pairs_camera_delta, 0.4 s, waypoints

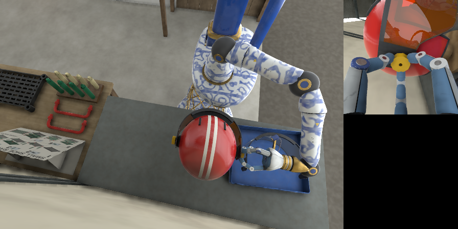R 292 161 791, -97 -18 12, -1 59 81, 27, tips 0 -22 145, 18 11 145, -18 11 145. Base. Camera 1012, -4 -37 -93

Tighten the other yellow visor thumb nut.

position x=+0 y=+0 z=+0 rotation rx=-51.2 ry=-10.0 rz=+6.4 grip=-15 thumb thumb_x=+0 thumb_y=+27 thumb_z=-16 index index_x=-33 index_y=-20 index_z=-24 middle middle_x=+32 middle_y=-20 middle_z=-23 | base forward=+0 left=+0 turn_left=+0.0
